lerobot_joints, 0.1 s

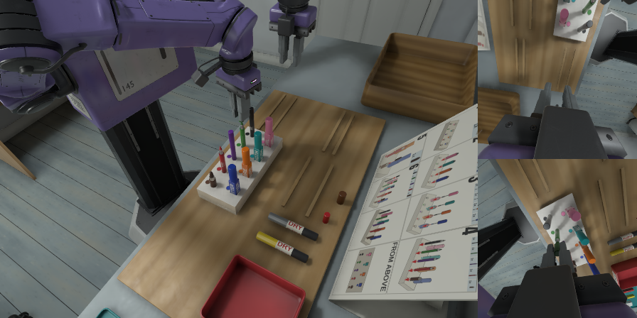R joints 128 4 69 98 -28 -84 18, 384 74 165, 0 0 -100, 100 -6 0, 12. L joints 133 68 69 123 -26 -121 16, 393 257 225, 0 0 -100, -98 -20 0, 25. Torso joints 658. Base. Camera 773 -312 610, -49 46 -74, 74 67 -7
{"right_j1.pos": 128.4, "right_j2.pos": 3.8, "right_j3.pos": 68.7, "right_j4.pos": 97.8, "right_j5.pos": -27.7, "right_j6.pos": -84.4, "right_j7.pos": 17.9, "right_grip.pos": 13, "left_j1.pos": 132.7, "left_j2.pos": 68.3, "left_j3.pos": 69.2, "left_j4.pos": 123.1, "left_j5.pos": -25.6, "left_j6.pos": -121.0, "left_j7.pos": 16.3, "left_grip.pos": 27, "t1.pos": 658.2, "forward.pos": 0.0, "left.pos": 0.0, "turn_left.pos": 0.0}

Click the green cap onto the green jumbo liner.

{"right_j1.pos": 127.5, "right_j2.pos": 3.7, "right_j3.pos": 68.5, "right_j4.pos": 98.2, "right_j5.pos": -29.1, "right_j6.pos": -83.5, "right_j7.pos": 18.3, "right_grip.pos": 0, "left_j1.pos": 132.7, "left_j2.pos": 68.4, "left_j3.pos": 69.2, "left_j4.pos": 123.2, "left_j5.pos": -25.6, "left_j6.pos": -121.0, "left_j7.pos": 16.3, "left_grip.pos": 27, "t1.pos": 658.5, "forward.pos": 0.1, "left.pos": 0.0, "turn_left.pos": 0.0}
